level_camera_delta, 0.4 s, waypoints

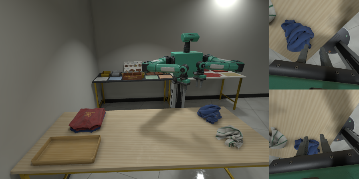R 429 483 1221, 7 100 4, -52 0 85, 33. L 617 482 1339, 1 100 -1, -52 1 85, 33. Base. Camera 797, -1 35 94, 100 3 0

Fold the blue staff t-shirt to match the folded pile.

R498500500500500500500 L498500500500500500500 B495513506
